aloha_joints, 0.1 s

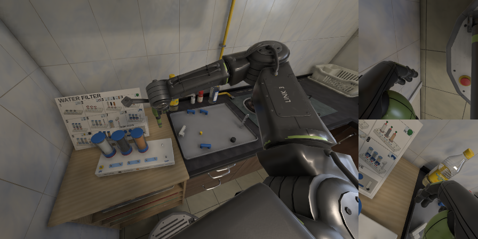R joints 111 33 -112 113 65 -77 99, 498 -118 1047, 0 0 -100, 97 -25 0, 69, tips 15 5 124, 24 89 125, 6 89 125, -10 41 65, -21 39 59. L joints 24 28 -123 60 58 -36 104, 28 257 487, -76 -24 -61, -39 -59 71, 96, tips 15 12 123, 21 -106 124, 4 -106 125, -13 -107 122, -28 -104 102. Torso joints 469. Base. Head -25 45. Camera 96 -33 1440, 64 -30 -71, -42 -91 0
[0.422, 0.494, -2.145, 1.042, 1.013, -0.632, 1.811, 1.00, 0.015, 0.012, 0.123, 0.021, -0.106, 0.124, 0.004, -0.106, 0.125, -0.013, -0.107, 0.122, -0.028, -0.104, 0.102, 1.937, 0.574, -1.952, 1.976, 1.128, -1.349, 1.735, 0.72, 0.015, 0.005, 0.124, 0.024, 0.089, 0.125, 0.006, 0.089, 0.125, -0.010, 0.041, 0.065, -0.021, 0.039, 0.059, 0.469, 0.000, 0.000, 0.000, -0.436, 0.785]

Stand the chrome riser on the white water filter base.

[0.421, 0.493, -2.145, 1.040, 1.014, -0.631, 1.809, 1.00, 0.015, 0.012, 0.123, 0.021, -0.106, 0.124, 0.004, -0.106, 0.125, -0.013, -0.107, 0.122, -0.028, -0.104, 0.102, 1.948, 0.690, -1.981, 2.038, 1.108, -1.393, 1.782, 0.72, 0.015, 0.005, 0.124, 0.024, 0.089, 0.125, 0.006, 0.089, 0.125, -0.010, 0.041, 0.065, -0.021, 0.038, 0.059, 0.469, 0.000, 0.000, 0.000, -0.434, 0.785]
